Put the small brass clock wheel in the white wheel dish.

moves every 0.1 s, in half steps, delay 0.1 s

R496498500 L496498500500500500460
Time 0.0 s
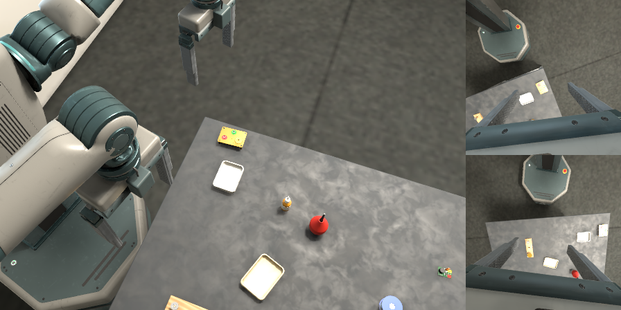C560 R462666318500600500555500584128e400613261 L489674411500600500555500584128e467629490

L502506494500500500460
L508522488500500500460e516514490
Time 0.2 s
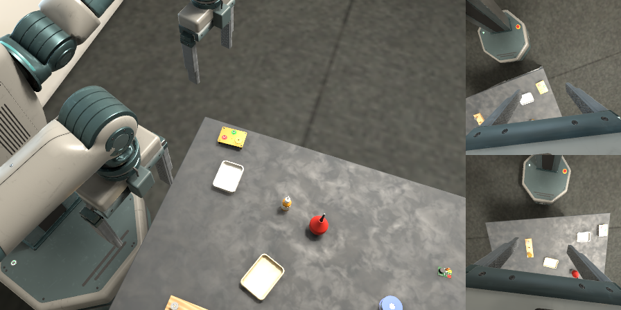C560 R462666318500600500555500584128e400613261 L489674411500600500555500584088e467629490

L518542478500500500460e524520484
L528564468500500500460
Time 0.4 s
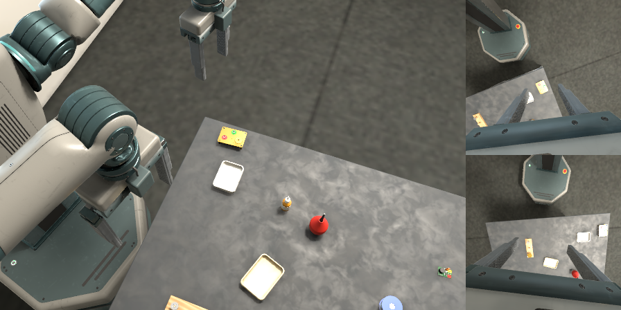C560 R462666318500600500555500584128e400613261 L490676410500600500555500584062e468630490

L534580458500500500482
L540592452
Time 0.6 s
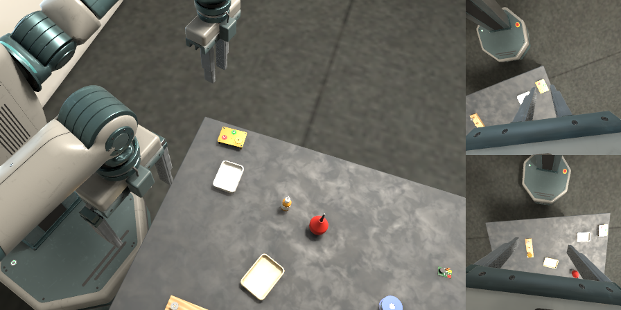C560 R462666318500600500555500584128e400613261 L493682408499600500555500584031e470632488

L540598450
L540604452e540528462
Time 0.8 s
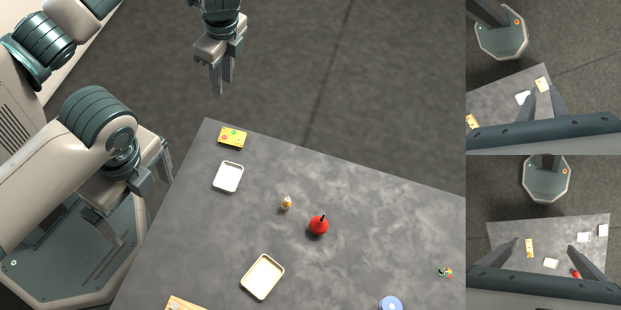C560 R462666318500600500555500584128e400613261 L496689404499600500555500584031e473632485

L538608456
L536612460
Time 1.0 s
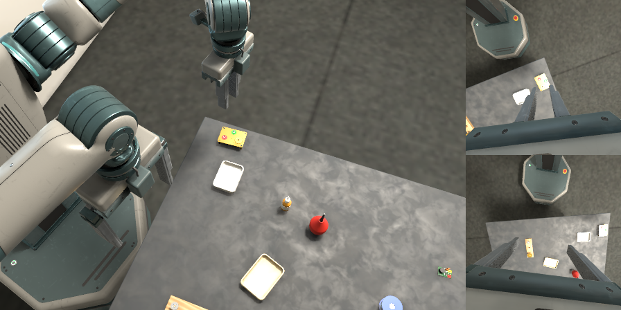C560 R462666318500600500555500584128e400613261 L501700399499600501555500584031e478635481

L530608466e536544468
L522602472e532546474
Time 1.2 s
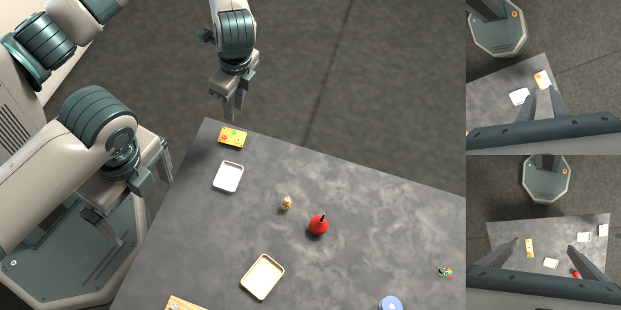C560 R462666318500600500555500584128e400613261 L503707397499600501555500584031e479636479

L512586482
L506568490
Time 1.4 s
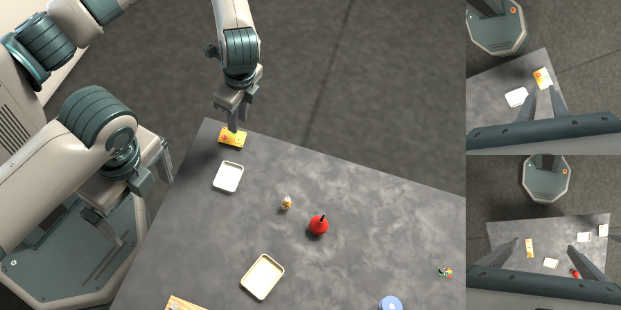C560 R462666318500600500555500584128e400613261 L505715395499600501555500584031e482640477

L502544494
hold
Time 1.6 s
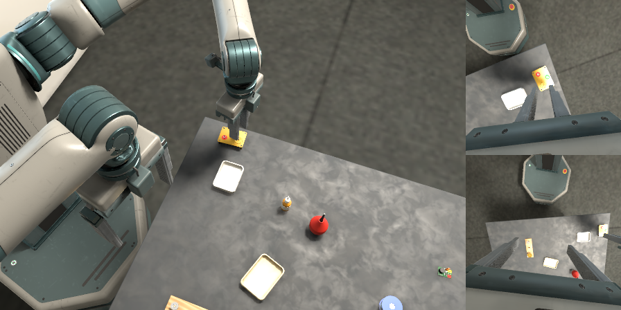C560 R462666318500600500555500584128e400612261 L506722394499600500555500584031e484643475

hold
hold
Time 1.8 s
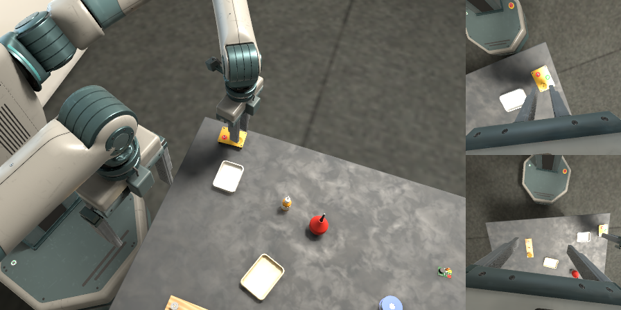C560 R462666318500600500555500584128e400612261 L506723394500600500555500584031e484644475

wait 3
L496496500
L494496500
hold
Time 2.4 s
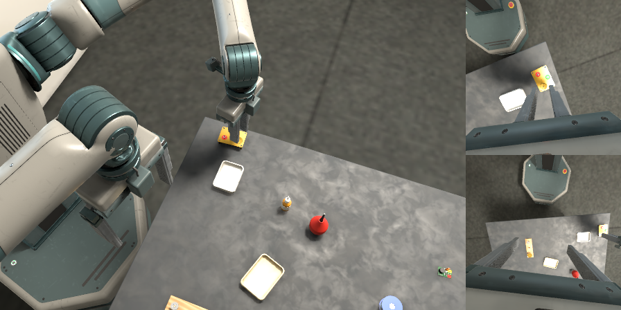C560 R462666318500600500555500584128e400612261 L506723394500600500555500584031e484644476

hold
hold
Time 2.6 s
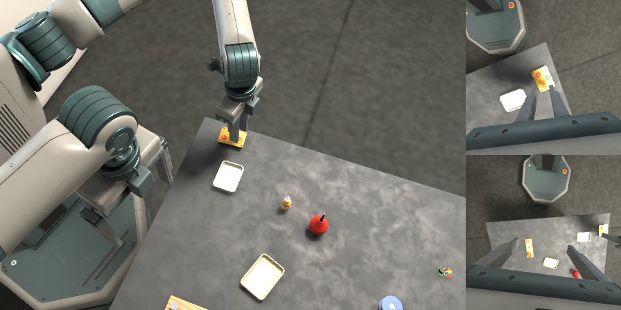C560 R462666318500600500555500584128e400612261 L506723394500600500555500584031e484644476

hold
L498510500500500498500
L500522500
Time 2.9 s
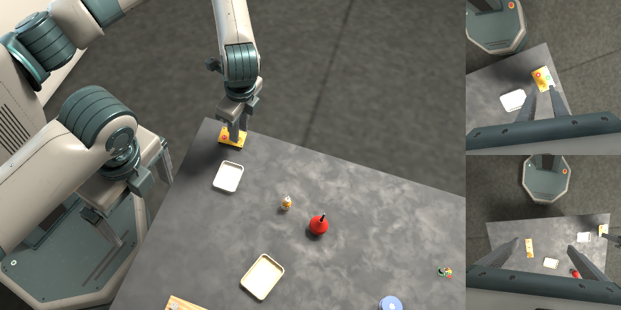C560 R462666318500600500555500584128e400612261 L505723394500600500555500584031e484644476

L498534502
L498536500
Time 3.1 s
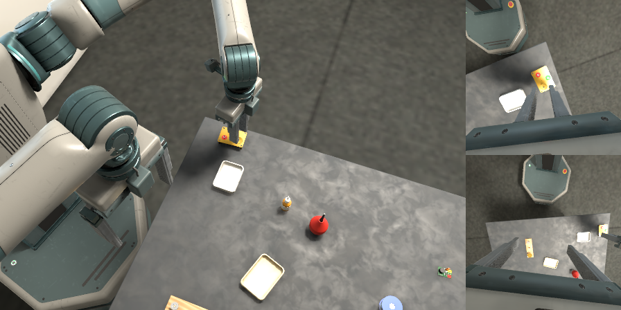C560 R462666318500600500555500584128e400612261 L506725394500600500555500584031e484645476

L498530500
L498520500
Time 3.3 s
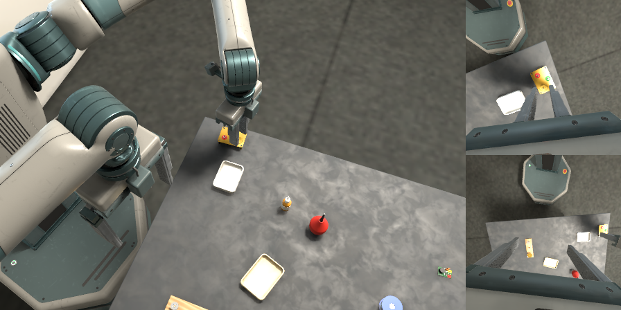C560 R462666318500600500555500584128e400612261 L506727394500600500555500584031e484646475

L498512500
L498506500
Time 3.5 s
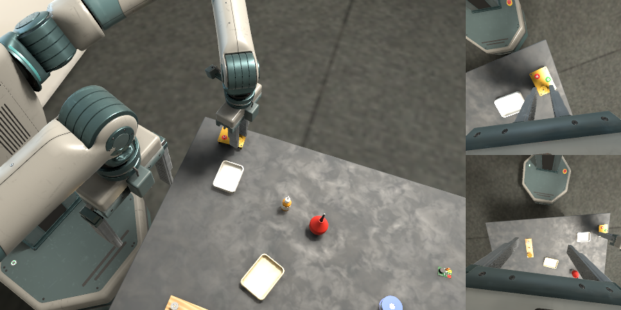C560 R462666318500600500555500584128e400612261 L506730394500600500555500584031e485647475

hold
hold
